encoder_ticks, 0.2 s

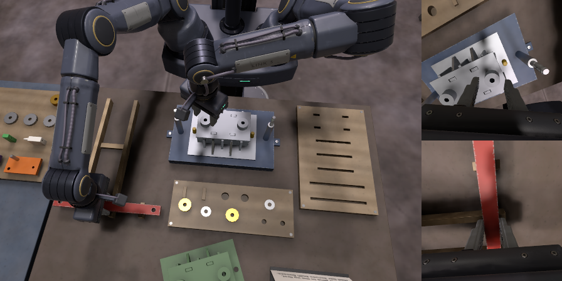R joints 6 58 -1 50 -20 71 -91, 642 -298 26, 0 0 -100, 100 0 0, 26. L joints -5 52 56 94 -54 81 47, 397 -50 123, 0 0 -100, -51 -86 0, 44. Torso joints 484. Base. Camera 765 11 801, -40 -5 -91, -10 100 -2
2121,2710,2032,2612,1820,2854,1015,26,1996,2645,2688,3117,1435,2965,2582,44,484,0,0,2048

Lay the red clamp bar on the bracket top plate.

2119,2704,2033,2611,1821,2862,1014,0,2021,2625,2715,3096,1447,3003,2487,44,483,0,0,2048
